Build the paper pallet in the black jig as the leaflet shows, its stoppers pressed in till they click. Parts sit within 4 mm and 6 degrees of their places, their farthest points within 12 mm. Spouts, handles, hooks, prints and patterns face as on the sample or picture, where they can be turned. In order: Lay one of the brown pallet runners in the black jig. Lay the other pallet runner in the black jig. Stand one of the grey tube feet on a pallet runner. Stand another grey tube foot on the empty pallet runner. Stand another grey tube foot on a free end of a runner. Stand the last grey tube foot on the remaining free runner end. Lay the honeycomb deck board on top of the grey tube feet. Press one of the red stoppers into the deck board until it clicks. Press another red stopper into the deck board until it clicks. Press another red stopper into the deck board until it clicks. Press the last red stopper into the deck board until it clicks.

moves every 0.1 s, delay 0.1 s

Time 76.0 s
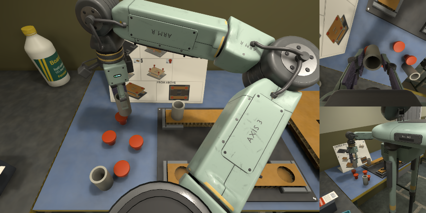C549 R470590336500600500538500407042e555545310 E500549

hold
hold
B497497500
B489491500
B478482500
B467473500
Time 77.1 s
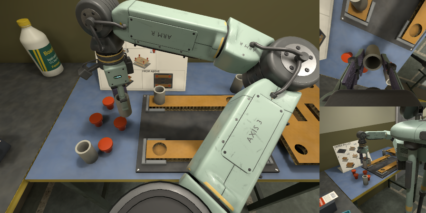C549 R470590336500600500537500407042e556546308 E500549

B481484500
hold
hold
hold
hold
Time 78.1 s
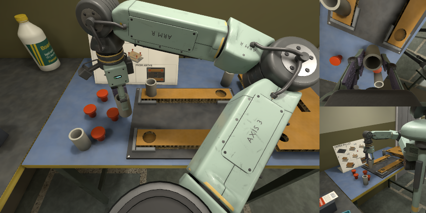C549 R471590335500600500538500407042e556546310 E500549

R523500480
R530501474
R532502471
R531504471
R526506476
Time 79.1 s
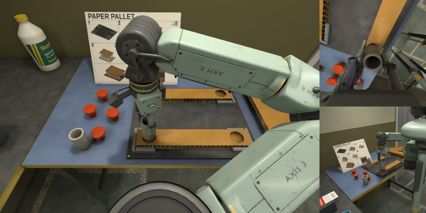C549 R491596317500600500538500407042e575554290 E500549

hold
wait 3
R499499501
hold
hold
hold
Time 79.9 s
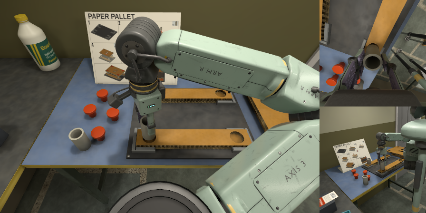C549 R490596317500600500538500407042e575554291 E500549

R500502500
R501504500
R501505499
R500506500
R500506500
R500506500
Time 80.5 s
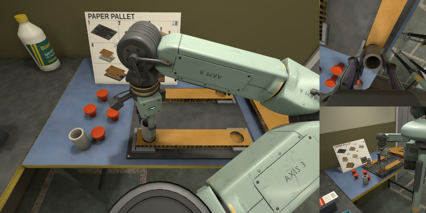C549 R491598317500600500538500407042e575556291 E500549

R500505500
R500506500
R500506500
R500506500
R500506500
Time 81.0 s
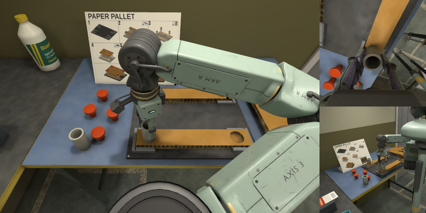C549 R491601317500600500538500407042e575557291 E500549

R500505500
hold
R500501500
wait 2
R500501500500500500516
R500500500
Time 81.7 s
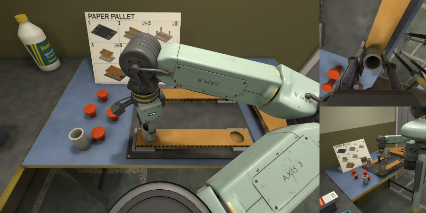C549 R491603317500600500537500407042e576558291 E500549

hold
hold
hold
hold
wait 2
R500489500
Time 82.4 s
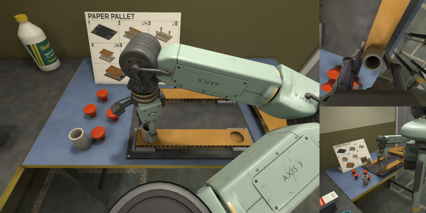C549 R491603317500600500537500407058e576558291 E500549

R498477500
R489467499
R478464499500500500503
R463470498
R453481497
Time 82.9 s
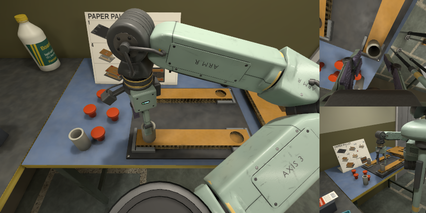C549 R484589317500600500537500407059e568547297 E500549

R448491497
R446496497e454481535
R446501497e451495540
R446505497e447509544
R447510497e448508537
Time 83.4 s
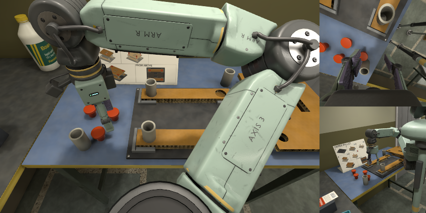C549 R457585315501600500538500407061e543540316 E500549

R450514498e451503527
R459516498e458510523
R468517498e466517520
R481517499e480515513
R492514500
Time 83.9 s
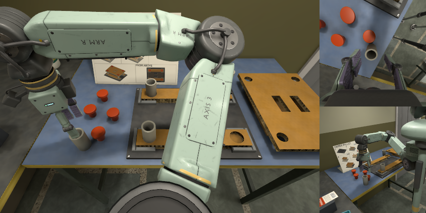C549 R437592314501600500538499407061e525544327 E500549

R498508500
R500504500
hold
hold
R501506500
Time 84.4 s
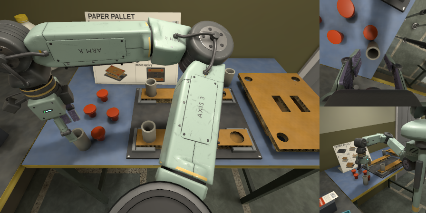C549 R435596314500600500537500407061e523546328 E500549

R501514500
R501521500
R500523499
R500519499
R500514500500500500479
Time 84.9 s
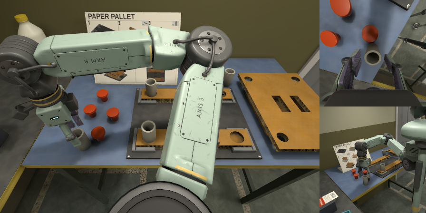C549 R435605314500600500537500407061e524550330 E500549

R500508501
R500504500
hold
hold
R500500500
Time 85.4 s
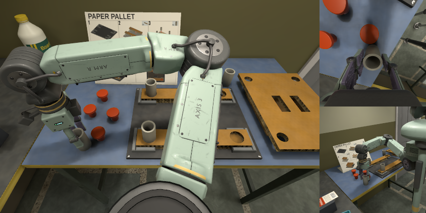C549 R435608314500600500537500407042e524551330 E500549

R500500500500500500497
hold
hold
R502491497
R506481492
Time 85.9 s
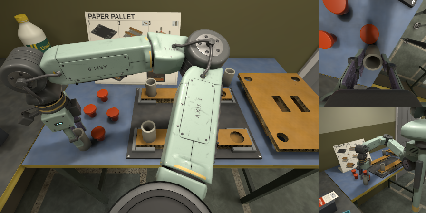C549 R435608314500600500537500407042e524551330 E500549

R515473482
R525471474
R534471470
R540474472
R544479477
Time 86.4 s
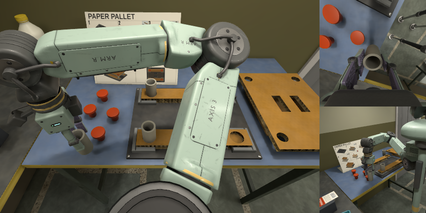C549 R445595304500600501537501407042e532545325 E500549

R550482480
R551486483
R553489486e551514468
R555491489e558506450
R555493492e559499433
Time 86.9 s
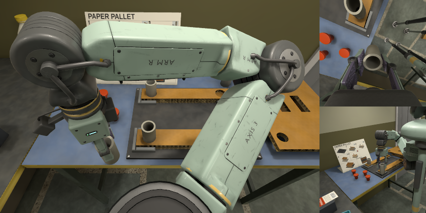C549 R472586293499600501537501407042e561549306 E500549

R555495494e556502423
R557497496e551509416
R555499498e539512416
R555500500e529514416
R557501503e520515416
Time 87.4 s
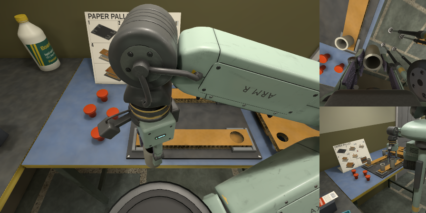C549 R501584291500600500537500407042e584554264 E500549

R556502505e510512422
R555503508e502507429
R555505510e495500435
R555506513e490493443
R555507515e486486454
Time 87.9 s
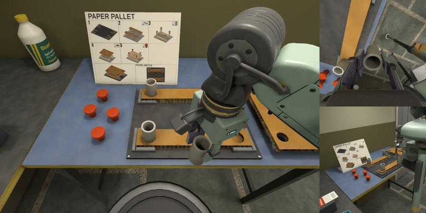C549 R529586294499600500537500407042e585557229 E500549

R554508519e485480465
R550509523e489481482
R546510528e494483497
R542511532e498485509
R533511532e503493517
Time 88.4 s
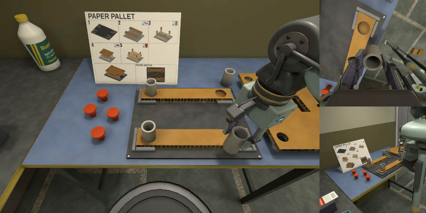C549 R555590305499600499537500407042e580548222 E500549

R523510529e505498521
R513510521
R506510512
R502507505
hold
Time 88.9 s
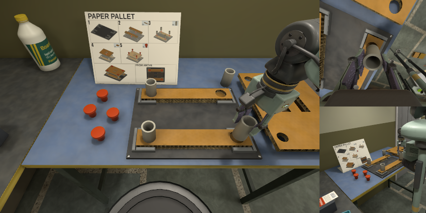C549 R563595316500600500537500407042e582549229 E500549

hold
hold
R500501500
R500504501
R501506501
R501506501
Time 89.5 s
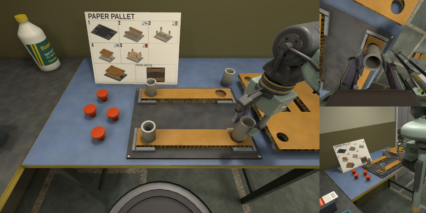C549 R563597316500600500537500407042e582550229 E500549

R500505500
R499505500
R500506500
R500506500
R500506500
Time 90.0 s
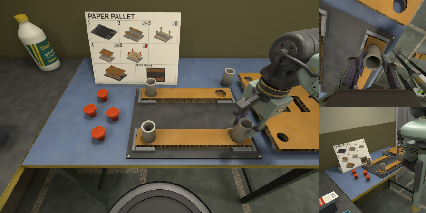C549 R564599316500600500537500407042e583551229 E500549

R500506500
R500506500
R500505500
hold
R500501500
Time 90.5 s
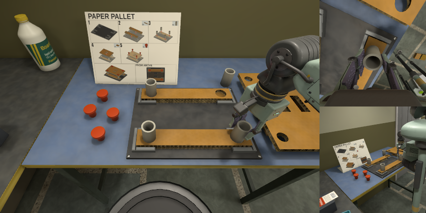C549 R564602316500600500537500407042e583552229 E500549

hold
hold
R500500500500500500516
hold
hold
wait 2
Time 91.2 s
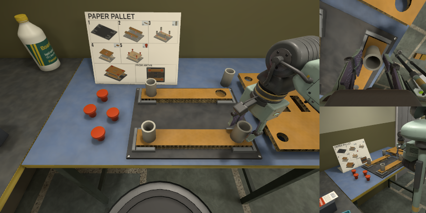C549 R564602316500600500537500407058e583552229 E500549

hold
hold
R500489500
R500477501
R502465509
R504461520500500500503
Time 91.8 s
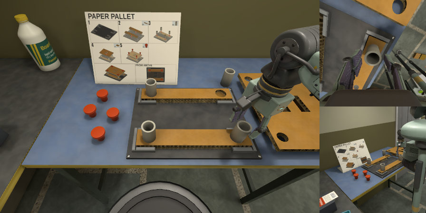C549 R564594317500600500537500407058e582549230 E500549

R506465534
R507474544
R508485550e497487548
R509491554
R510497554
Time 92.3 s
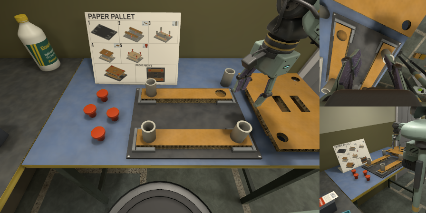C549 R568582340500600499537500407061e581541253 E500549

R510500554
R510504554
R509507553
R510510554
R509512553
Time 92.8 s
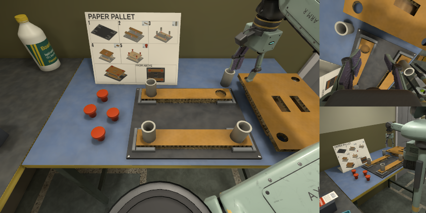C549 R572583364499600499537500407061e578543275 E500549

R509515552
R509517549
R508518540
R506518532
R504517520
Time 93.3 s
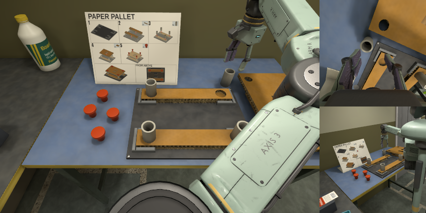C549 R577590388499600499537500407061e567549300 E500549

R503515510
R502509503
hold
R500501500
hold
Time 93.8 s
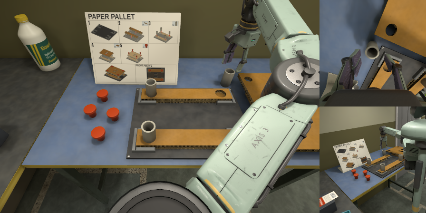C549 R578595392500600500537500407061e564552305 E500549

R500502500
R501508501
R501515502
R500522501
R500524501
R501521500
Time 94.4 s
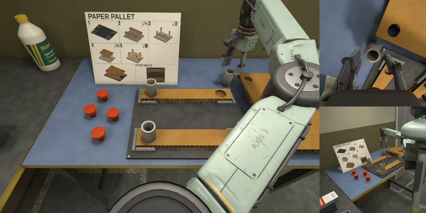C549 R578602393500600500537500407061e566556304 E500549

R501516500500500501479
R500509500
R500504500
hold
hold
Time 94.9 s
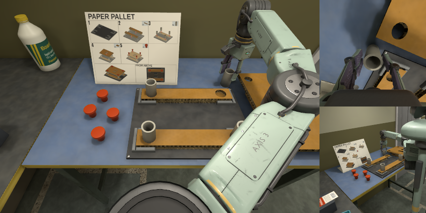C549 R578608393500600500537500407044e567559304 E500549

hold
hold
R500500500500500500497
hold
hold
R499489498500501500500
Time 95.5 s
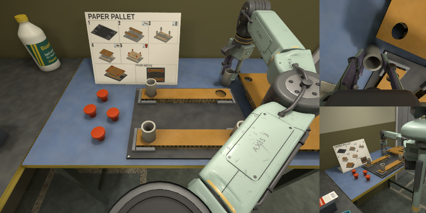C549 R578608393500600500537500407042e567559304 E500549

R497477495500503500500
R491467484500509500500
R485465473500515500500
R480473463500519500500
R477483457500519500500
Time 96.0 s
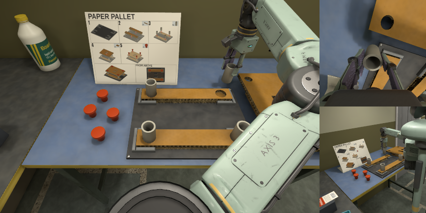C549 R573595385500600501523501403042e571550294 E500549

R478495459499516500500
R482503466499513501500e512491468
R488510479499508501500
R494513489499504501500
R498509497
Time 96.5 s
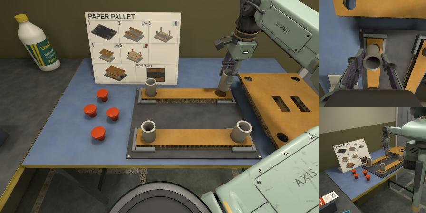C549 R564595369501600500500500400042e577546280 E500549

hold
hold
hold
R500501500
R499503500
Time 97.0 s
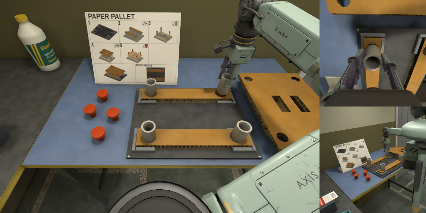C549 R564596368500600500500500400042e577547280 E500549

R499505500
R500506500
R501506499
R500506499
R500506500
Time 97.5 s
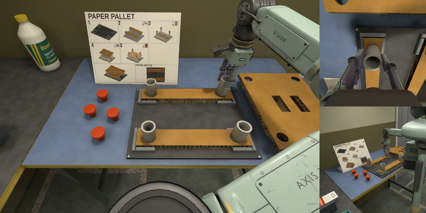C549 R564599368500600500500500400042e578548279 E500549

R500506500
R500506500
R500506500
R500506500
R500504500
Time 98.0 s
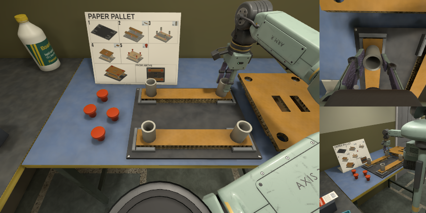C549 R564602368500600500500500400042e578549279 E500549

hold
hold
R500501500500500501516
hold
hold
hold
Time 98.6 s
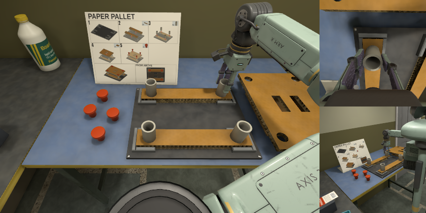C549 R564603368499600500500500400046e579550279 E500549

hold
hold
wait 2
R500488500
R501476500500501499500
R508468498501506499500
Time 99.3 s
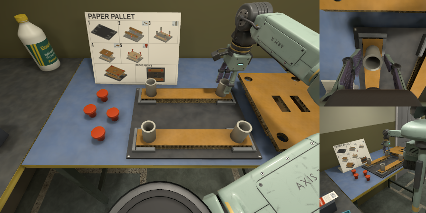C549 R564601368499600500500500400058e578549279 E500549

R517469495500512500496
R523477493500516500500
R524486492500518500500
R523493492500518500500
R524496492500519500500
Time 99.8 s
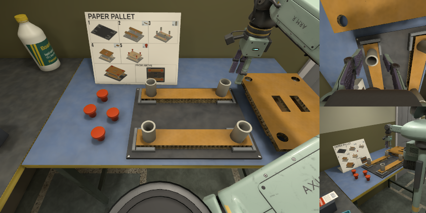C549 R572588365500600501478501402054e577543276 E500549

R524498493500519500500
R526499493500519500500
R525500493500518500500
R525500492500519499500
R524501492500519499500
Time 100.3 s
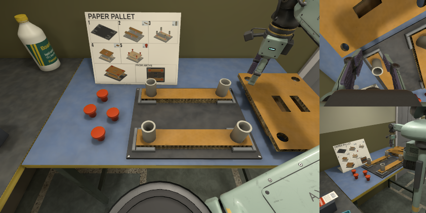C549 R586587361499600501444500417054e578542272 E500549

R525503492500519500500
R525504492500519500500
R524504493500518500500
R524504493500519500500
R524505492500519500500
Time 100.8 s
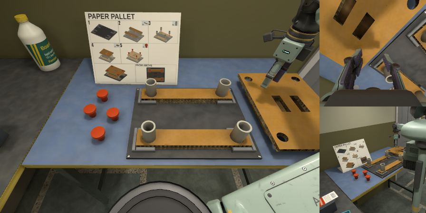C549 R599589357500600501419500441054e579543270 E500549

R524506492499519499500
R524507492499518499500
R523507493500518500500
R523508493500519500500
R523509493500519500500
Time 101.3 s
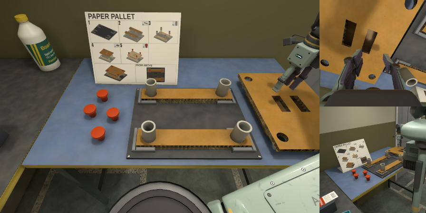C549 R612592353500600500404500471054e580545269 E500549

R522510493500518500500
R522512493500515499500
R520514494500513499500
R514515496500508500500
R507514498500504500500
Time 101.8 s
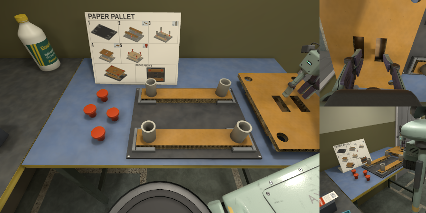C549 R622597350500600500400500497054e581547270 E500549

hold
R500503500
hold
R500500500
R500500500
R500504500
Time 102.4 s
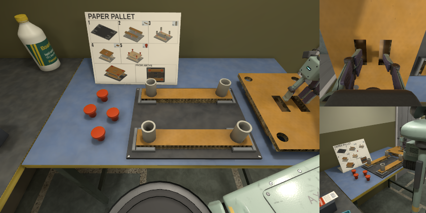C549 R624601349500600500400500501054e582549269 E500549

R500510500
R500515500500501500500
R500516500
R500514500
R500511500500500500480
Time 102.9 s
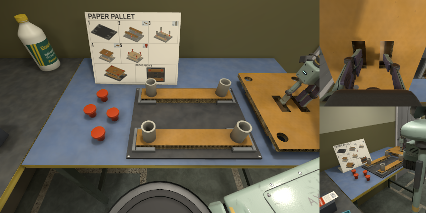C549 R624607349500600500400500502054e583552269 E500549

R500506500
R500503500
hold
hold
hold
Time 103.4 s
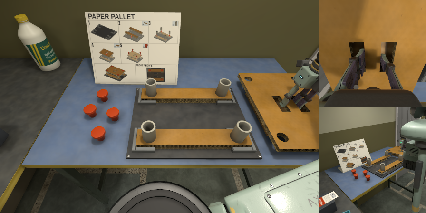C549 R624609349500600500400500502037e583553268 E500549

hold
R500500500500500500495
hold
hold
R498489500500498500500
R495477500500496500500
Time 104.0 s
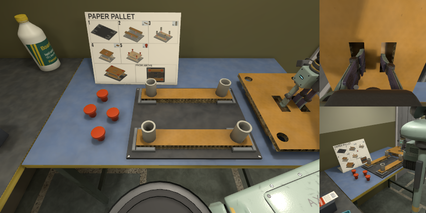C549 R623608349500600500400500501037e583552268 E500549

R489464500500492500500
R482460499500488500500
R475461498500484500500
R471466497500482500500
R469473497500482501500e499492490
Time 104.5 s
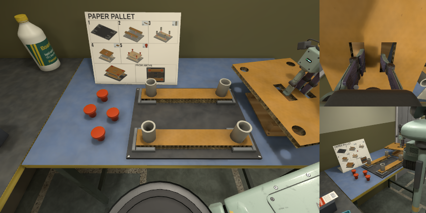C549 R614590348501600500402501478037e580543265 E500549

R465476498500481501500e502500491
R463481497499481501500e503505492
R461484497499481500500e501501493
R459487497500481500500
R458490497500481501500
